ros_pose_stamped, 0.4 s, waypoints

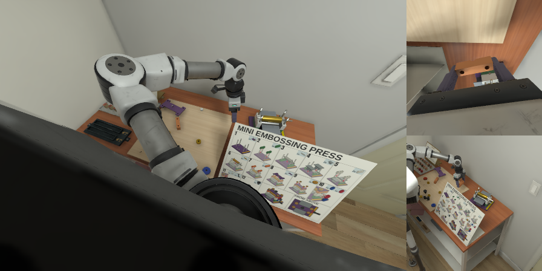R 723 61 143, 4 -17 -98, 96 28 -1, 75. Base. Head 22 56. Camera 236 27 642, 52 21 -83, 37 -93 0
pose: {position: {x: 0.7229, y: 0.0612, z: 0.1432}, orientation: {x: 0.599, y: 0.796, z: -0.057, w: 0.069}}
gripper: {position: 0.0748}
base: {forward: 0.0000, left: 0.0000, turn_left: 0.000}
head: {pan: 0.383, tilt: 0.978}

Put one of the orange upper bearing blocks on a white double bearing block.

pose: {position: {x: 0.8030, y: -0.0666, z: 0.1571}, orientation: {x: 0.609, y: 0.788, z: -0.056, w: 0.070}}
gripper: {position: 0.0620}
base: {forward: 0.0001, left: -0.0001, turn_left: -0.001}
